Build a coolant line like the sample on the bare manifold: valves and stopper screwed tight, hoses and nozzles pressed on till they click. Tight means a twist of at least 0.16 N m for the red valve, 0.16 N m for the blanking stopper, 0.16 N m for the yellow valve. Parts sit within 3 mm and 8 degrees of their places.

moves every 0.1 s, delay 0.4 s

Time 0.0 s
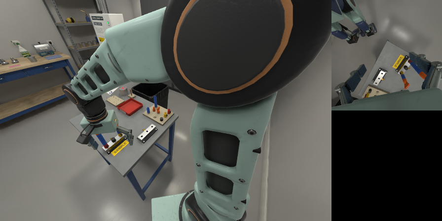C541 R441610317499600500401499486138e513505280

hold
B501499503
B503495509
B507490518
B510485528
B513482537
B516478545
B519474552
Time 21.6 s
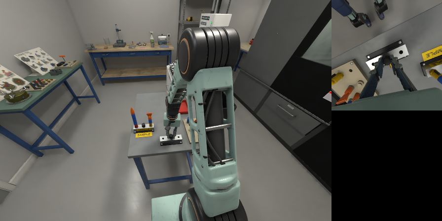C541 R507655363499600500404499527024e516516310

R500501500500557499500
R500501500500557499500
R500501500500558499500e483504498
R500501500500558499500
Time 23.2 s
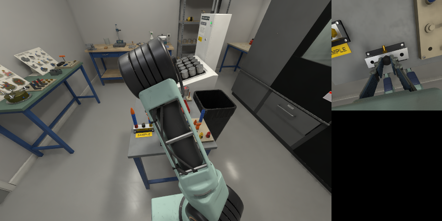C541 R507655363500600500599500511024e491522305

hold
hold
R500500500500497500500
R500500500500483500500
R501500500500468500500
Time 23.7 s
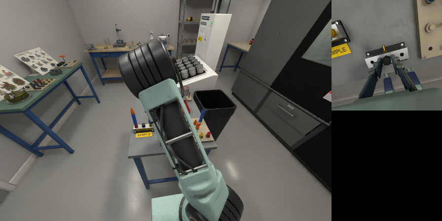C541 R507656363500600500599500511036e491522305

R501500500500455500500
R500499500499448500500
R500499500499445500500
R500500501500444500500
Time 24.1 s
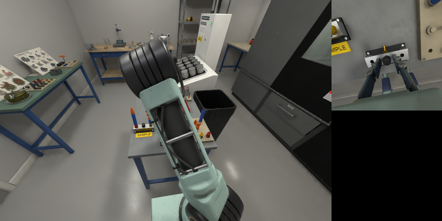C541 R507656363500600500598500521040e492521305

R500500500500444500500
R500500500500444501500
R500500500499444501500
R500500500499444500500
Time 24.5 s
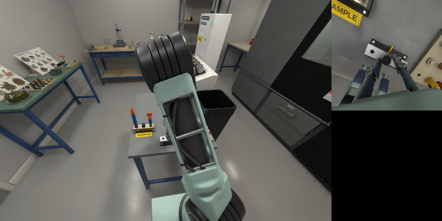C541 R507655363500600500557500582040e500519307

R499500500500444500500
R500500500500444500500
R500500500500444500500
R500500500499445500500
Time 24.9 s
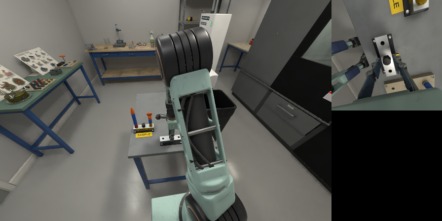C541 R507656363500600500477500597040e508517308

R500500499499444500500
R500500500499445501500
R500500500500444501500
R500500500500444500500
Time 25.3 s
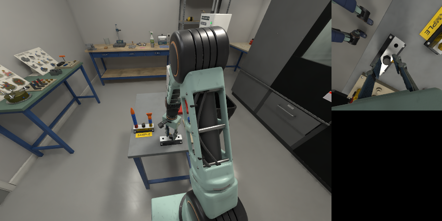C541 R507656363500600501412500547040e514516309

R500500500500444500500
R500500500499445500500
R501500500499445500500
R500500500500444500500
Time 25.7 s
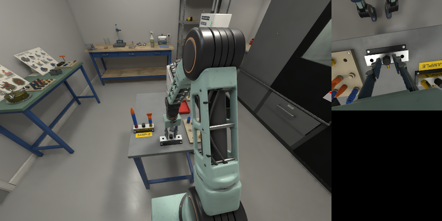C541 R507655363500600501410500456040e523516311

R500500500500444500500
R500500500500444500500
R500500500500445501500
R500500500500445501500
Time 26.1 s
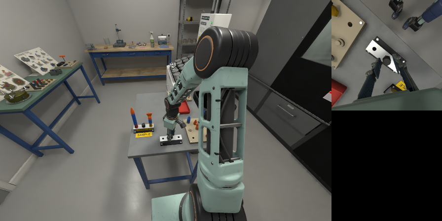C541 R507655363500600500463500407040e529517313

R500500500500444500500
R500500500500444500500
R500500500500447500500
R500500500500451500500
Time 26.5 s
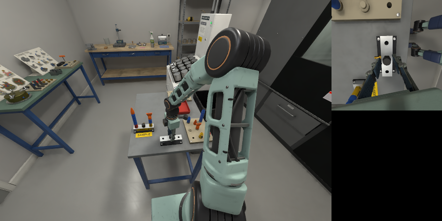C541 R507655363500600500554500416040e539519315

R500501500500463500500
R500500500500478500460
R500500499500490500500
hold
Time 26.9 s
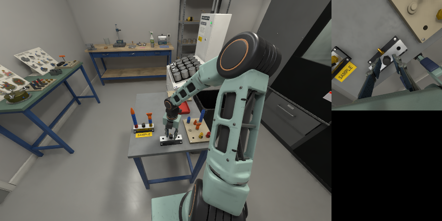C541 R507655363500600500598500482040e546522316

hold
hold
hold
R500500500500503500500
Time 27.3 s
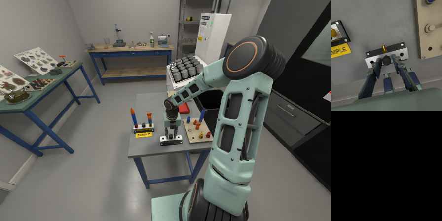C541 R507655363500600500599500512032e548523317

R500500500500520500500
R500500500500539500500
R500500500500551500500
R500500500500555500500
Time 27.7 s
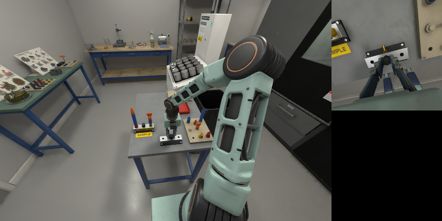C541 R507655363500600500599500512024e548523317

R500500500500557500500
R501500500500558500500
R501501500500558500500
R501501500500557500500
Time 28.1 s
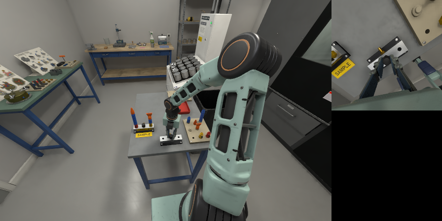C541 R507655363500600500593500463024e543521316

R501501500500557500500
R501501500500557500500
R501501500500557500500
R501501500500557500500
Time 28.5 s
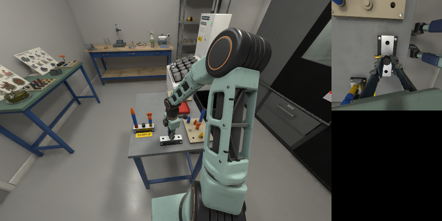C541 R507656363500600500531500405024e535518314

R501501500500558499500
R500501500500557499500
R500501500500558499500
R500501500500557499500
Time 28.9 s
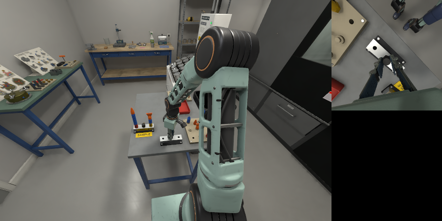C541 R507656363500600500449500414024e528517313

R500501500500557499500
R500501500500557499500
R500501500500558499500
R500501500500558499500
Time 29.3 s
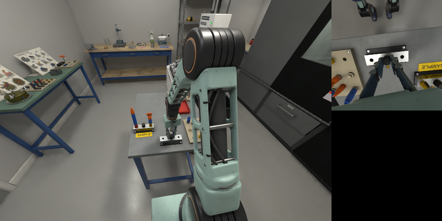C541 R507656363500600500400500496024e518516311

R500501500500558499500
R500501500500557499500
R500501500500557499500
R500501500500558499500
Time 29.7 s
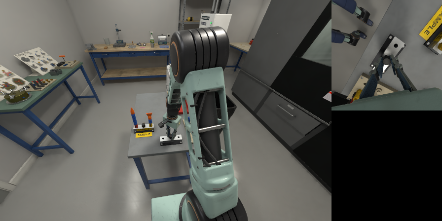C541 R507656363499600500424499565024e513517310

R500501500500557499500
R500501500500558499500
R500501500500558499500e481506498
R500501500500555499500
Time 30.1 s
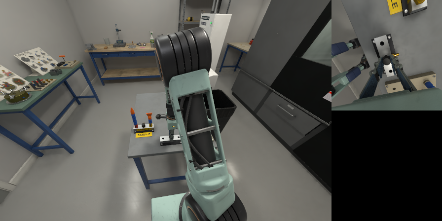C541 R507656363499600500511500599024e503518308

R500501501500549499500
R500501501500539499500
R500500501500522499500
hold
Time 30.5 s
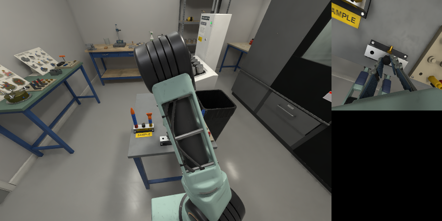C541 R507656363499600501577500564024e497520306

hold
hold
R500500501500500500516
hold
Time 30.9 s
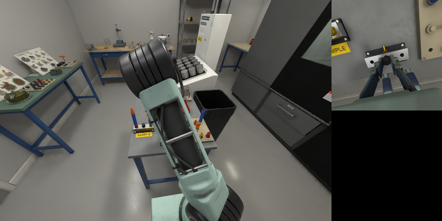C541 R507656363500600501599500512024e491522305

hold
hold
R500501499500491499500
R501501500499475500500
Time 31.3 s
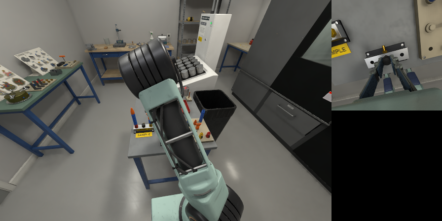C541 R507656364499600501599501511032e491522305

R501500500499461500500
R500499500500451500500
R499499499500446500500
R500500500500444500500
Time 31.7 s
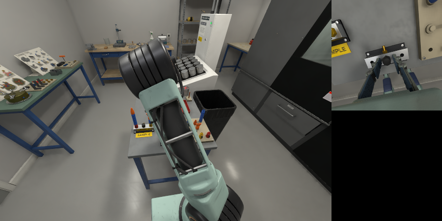C541 R507656363500600501599500516040e492522305

R500500500499444501500
R500500500499444501500
R500500500500444500500
R500500500500445500500
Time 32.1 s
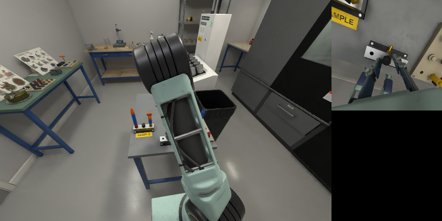C541 R507656363501600500566499575040e498520307

R500500500499444500500
R500500500499445500500
R500500500500444501500
R500500500500444501500
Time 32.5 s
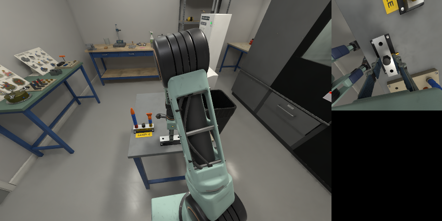C541 R507656363500600500487500599040e506518308

R500500500499445500500
R500500500499444500500
R500500500500444500500
R501500500500445500500
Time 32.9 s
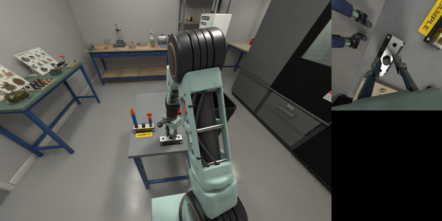C541 R507656363500600500417500556040e514517310

R500500500500445500500
R500500500499444500500
R500500499499444500500
R500500500500444501500
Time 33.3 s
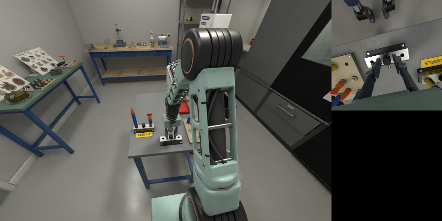C541 R507656363500600500403500475040e521517311

R500500500500444501500
R500500500500445500500
R500500500500445500500
R500500500500444500500
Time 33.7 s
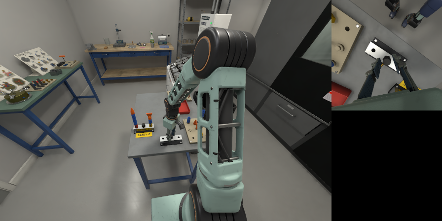C541 R507656363501600500453500412040e528517313

R500500500500444500500
R500501500500445500500
R500500500500445500500
R500500500500447500500
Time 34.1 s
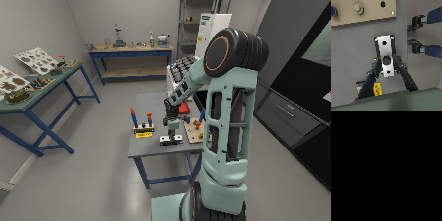C541 R507656363500600500545500411040e538519315

R500500500500456500500
R500500500500471500500
R500500500500485500460
R500500500500494500500
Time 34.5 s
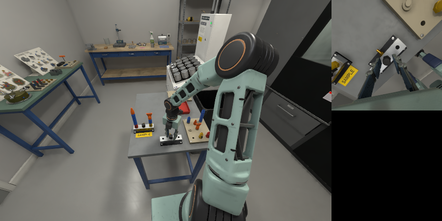C541 R507656363500600500593500463040e544521316

hold
hold
hold
hold
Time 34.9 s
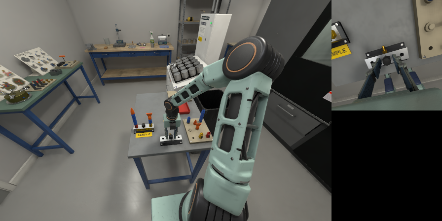C541 R507656363500600500599500510040e549523317

R500500500500511500500
R500500500500529500500
R500500500500544500500
R500501500500553500500
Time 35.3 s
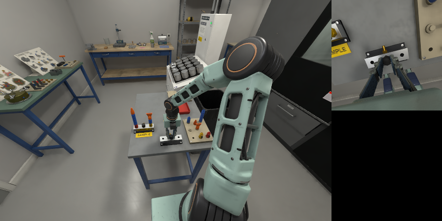C541 R507656363500600500599500512024e549523317

R500501500500556500500
R500501500500556500500
R500501500500557500500
R500501500500557500500
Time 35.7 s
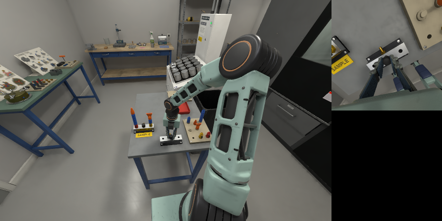C541 R507656363500600500596500474024e545522317

R500501500500556500500
R500501500500556500500
R500501500500556500500
R500501500500557500500
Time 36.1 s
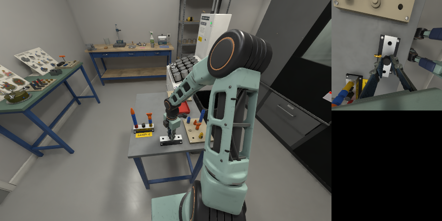C541 R507656363500600500534500406024e534518314

R500501500501557500500
R500501500501557500500
R500501500500557499500
R500501500500556499500
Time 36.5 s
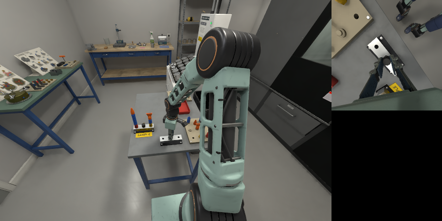C541 R507656363500600500462500408024e529517313

R500501500501556499500
R500501500501556499500
R500501501500556499500
R500501501500557499500
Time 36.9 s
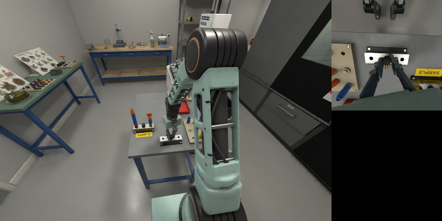C541 R507656363500600500405500469024e521517312

R500501500500556499500
R501501500500556499500
R501501500500557499500
R501501500500557499500
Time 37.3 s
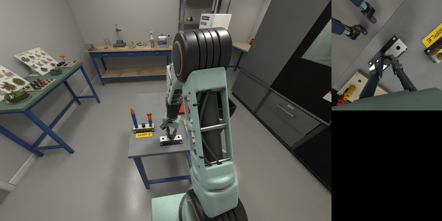C541 R507656363499600500414499551024e514517310

R501501500500556499500
R501501500500556499500
R501501500500557499500
R501501500499557499500
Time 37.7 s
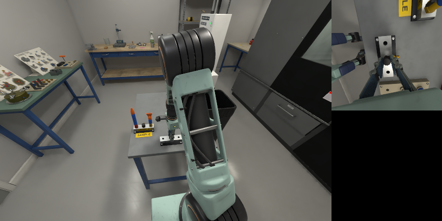C541 R507656363499600500482500598024e507518309

R501501500499553499500e482507497
R501501500499545499500
R500501500500535499500
R500501500500523499500
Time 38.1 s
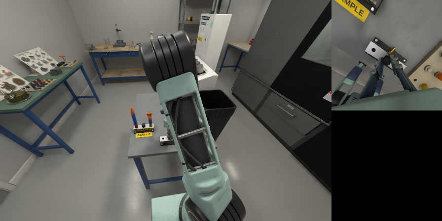C541 R507656363499600501570500572024e497520307

R500501500500517500500
R501501500500515500500
R501501500500512499500
hold
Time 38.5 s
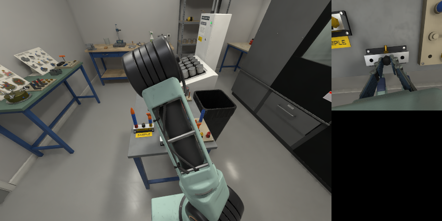C541 R507656363500600501597500523024e492522306

hold
hold
R500501499499504500515
hold
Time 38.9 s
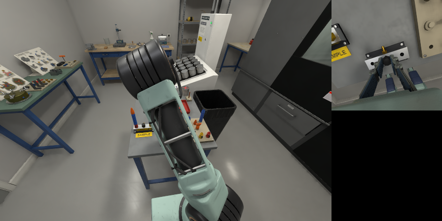C541 R507656364500600501600500504024e490523305

R500500500500502500500
hold
hold
hold
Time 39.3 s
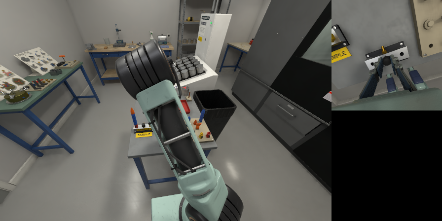C541 R507656363500600500600500502027e490523305

R502485500500495500496
R505471501500487500500
R511471501500469500500
R517481501499452500500
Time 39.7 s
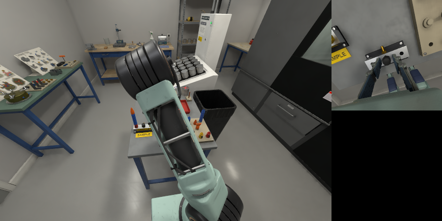C541 R507656363500600500600500501039e490523305

R521488502499443500500
R521492502500441500500
R520496501500441500500
R520497501499442500500
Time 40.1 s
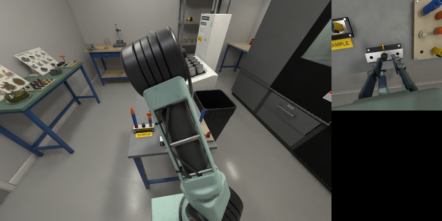C541 R510646364500600500594500533036e495518301

R521498501499443500500
R521498502500443500500
R520498501500442500500
R520498501499441500500
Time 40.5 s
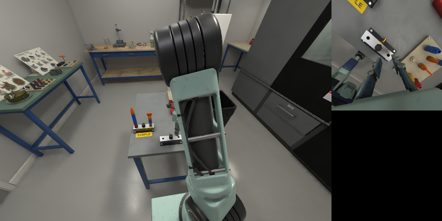C541 R519643364500600500534500594035e507513301

R521499502499441500500
R521499502500442500500
R521498501500441500500
R520498501499441500500
